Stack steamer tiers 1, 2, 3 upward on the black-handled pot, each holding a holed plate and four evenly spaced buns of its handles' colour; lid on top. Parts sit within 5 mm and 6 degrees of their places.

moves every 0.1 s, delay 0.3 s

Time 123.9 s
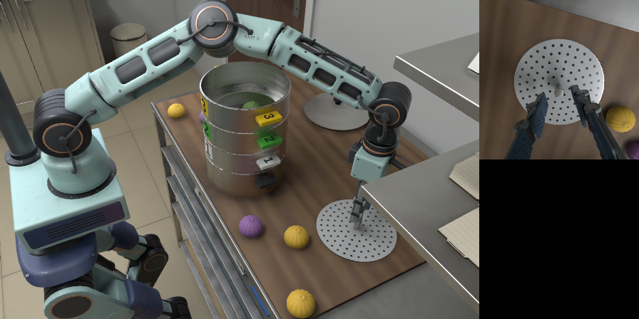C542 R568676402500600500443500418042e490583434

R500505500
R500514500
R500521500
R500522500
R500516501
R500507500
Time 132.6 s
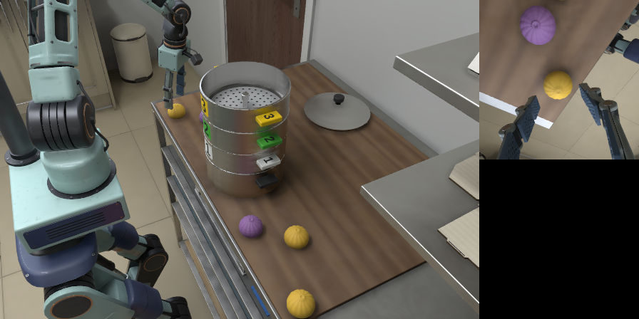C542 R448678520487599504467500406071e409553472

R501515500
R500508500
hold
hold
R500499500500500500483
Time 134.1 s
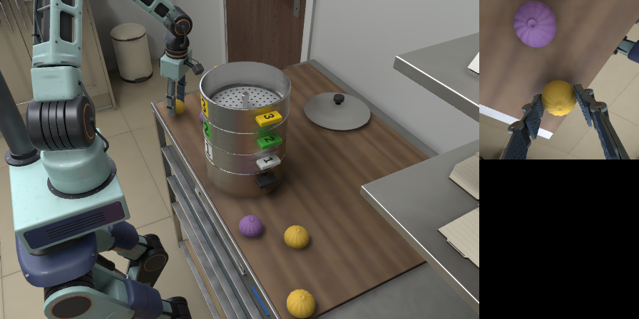C542 R448680520487599505467500406052e409552470

R500484500
R500495501499500501496
R500500501
R500501500500500500500
hold
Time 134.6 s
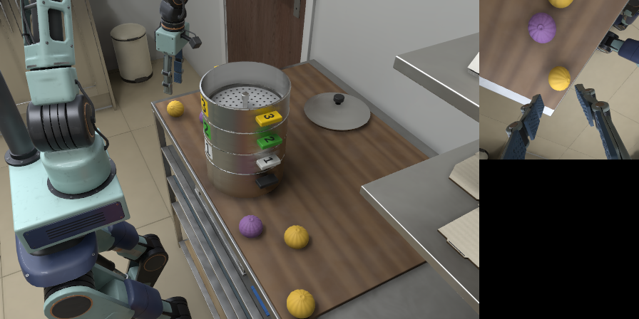C542 R448663520487599505467500406057e407547464

hold
hold
R501501506500500500517
R502505512
R502521512
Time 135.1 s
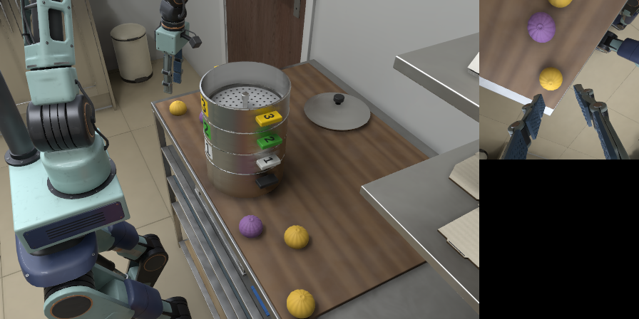C542 R448664521487599504467500406053e407547464

R501537507
R501545503
R501544500
R500534499e503516517
R500523499
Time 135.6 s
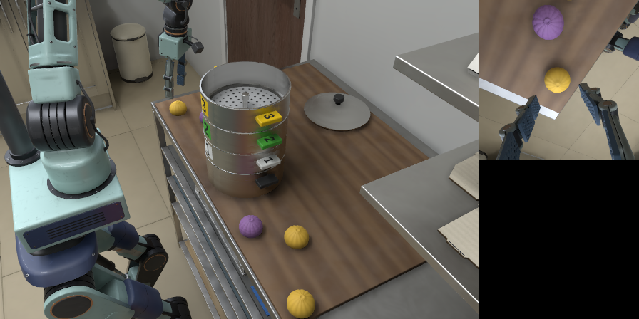C542 R449675525487599504467499406070e409554474

R500512500
hold
hold
R500499500500500500483
R500500500
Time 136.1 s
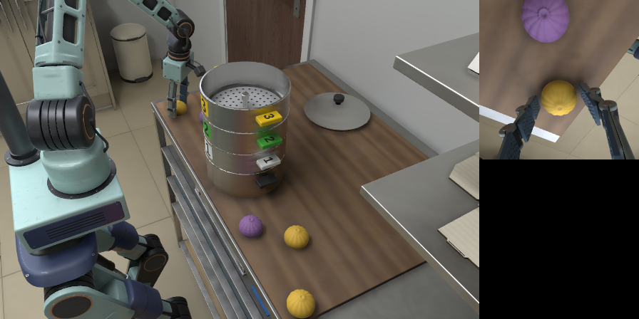C542 R449689525487599504467499406070e411559479

hold
hold
hold
hold
R500498500
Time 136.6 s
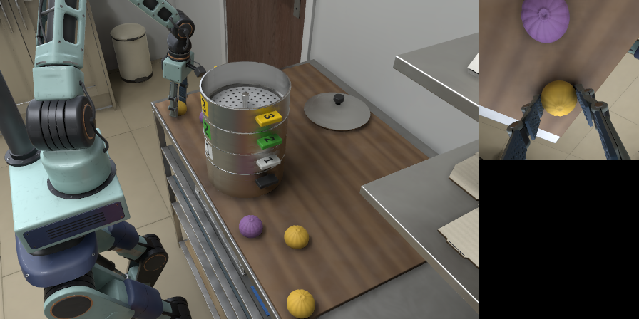C542 R449688525487599504467499406054e411559479

R500486500
R500472500
R500459500
R500453500
R500457500
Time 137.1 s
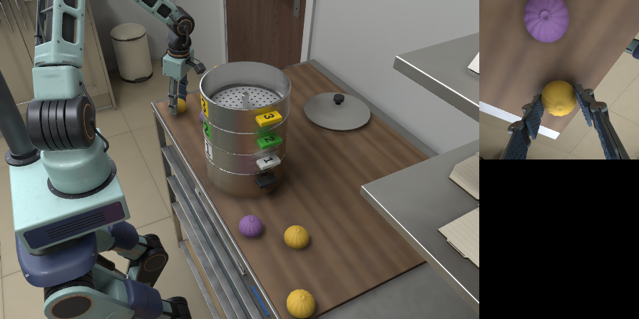C542 R449682525487599504467500406053e410556476

R499469500
R500484501
R500495500
hold
hold
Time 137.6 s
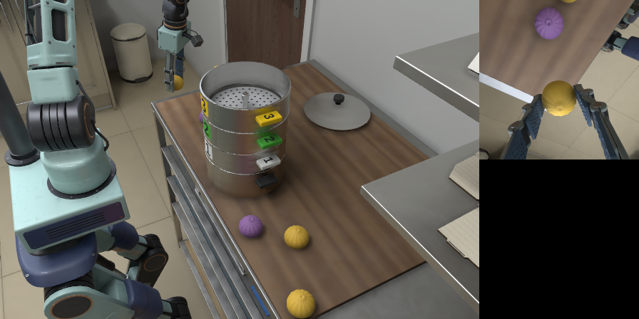C542 R449663525487599505467500406053e408548466

R502488497
R506475493e498491486
R512465484e501487479
R517463476e505484474
R521464471e507484472
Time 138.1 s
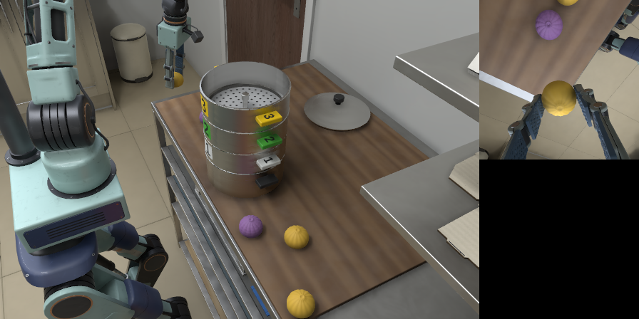C542 R450658523487599504467500406053e408547463

R522466470
R523467468
R524468467
R524468467
R523469466
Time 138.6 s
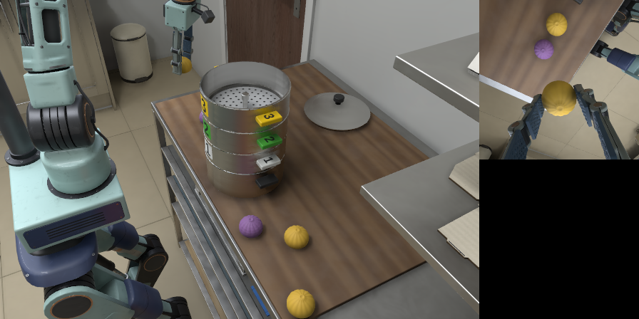C542 R461639508487599505467500406053e412538448

R522470465
R523471465
R523473465
R523474462
R523478459
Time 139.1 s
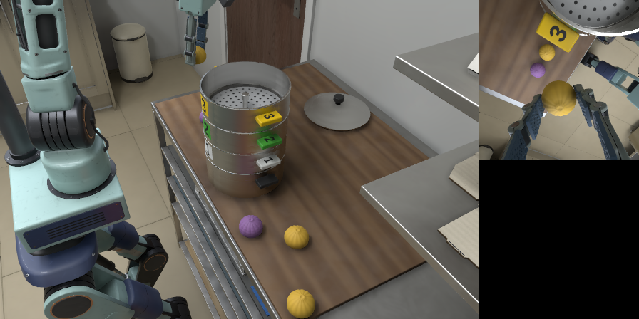C542 R474622490486599505467500406053e416534433

R522484459
R521494458
R519505459
R514522468
R509536480e501502512
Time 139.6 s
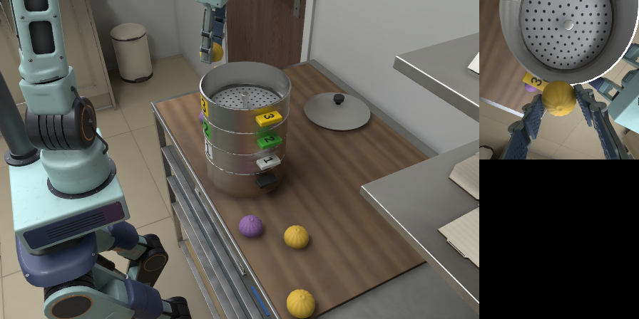C542 R486612468486599505467500406053e418533423

R504542492
R501541498
R500531500
R500521500
R500509500
